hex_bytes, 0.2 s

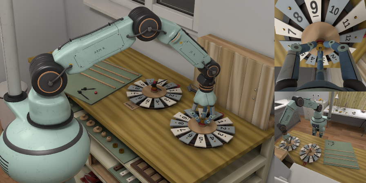R 284 914 1297, 0 100 -1, 98 0 18, 21, tips 0 -19 146, 16 9 146, -16 9 146. Base. Camera 974, 0 51 86, 100 0 0

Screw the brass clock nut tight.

8048038037E8819D37F43800800800800800800800800800800800800
